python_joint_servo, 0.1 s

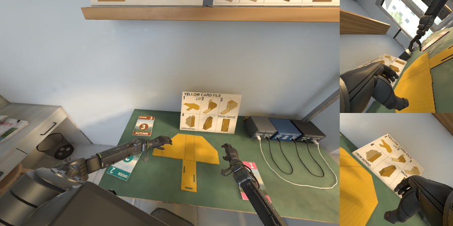R joints 13 28 -37 80 -18 -11 51, 568 -159 55, 50 16 -85, 81 27 52, 51, tips 13 7 104, 18 71 106, 3 71 105, -10 71 102, -24 76 91. L joints 7 45 -40 82 -30 24 64, 474 189 57, 39 -43 -81, -54 61 -58, 51, tips 13 -7 105, 18 -71 106, 3 -71 105, -10 -71 102, -23 -76 91. Torso joints 840. Base. Head 22 44. Camera 128 31 734, 66 27 -70, 37 -93 0
right.servo_j([0.219, 0.486, -0.644, 1.394, -0.315, -0.186, 0.893])
right.gripper.move(0.051)
right.move_thumb(0.013, 0.007, 0.104)
right.move_index(0.018, 0.071, 0.106)
right.move_middle(0.003, 0.071, 0.105)
right.move_ring(-0.010, 0.071, 0.102)
right.move_little(-0.024, 0.076, 0.091)
left.servo_j([0.130, 0.780, -0.700, 1.430, -0.522, 0.425, 1.113])
left.gripper.move(0.051)
left.move_thumb(0.013, -0.007, 0.105)
left.move_index(0.018, -0.071, 0.106)
left.move_middle(0.003, -0.071, 0.105)
left.move_ring(-0.010, -0.071, 0.102)
left.move_little(-0.023, -0.076, 0.091)
torso.move(0.840)
base.move(0.000, 0.000, 0.000)
head.move(0.382, 0.774)

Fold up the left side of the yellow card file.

right.servo_j([0.208, 0.469, -0.629, 1.366, -0.327, -0.161, 0.889])
right.gripper.move(0.029)
right.move_thumb(0.013, 0.020, 0.104)
right.move_index(0.018, 0.059, 0.106)
right.move_middle(0.003, 0.059, 0.105)
right.move_ring(-0.010, 0.059, 0.102)
right.move_little(-0.024, 0.062, 0.092)
left.servo_j([0.129, 0.764, -0.702, 1.402, -0.524, 0.436, 1.100])
left.gripper.move(0.029)
left.move_thumb(0.013, -0.020, 0.105)
left.move_index(0.018, -0.059, 0.106)
left.move_middle(0.003, -0.059, 0.105)
left.move_ring(-0.010, -0.059, 0.102)
left.move_little(-0.023, -0.062, 0.092)
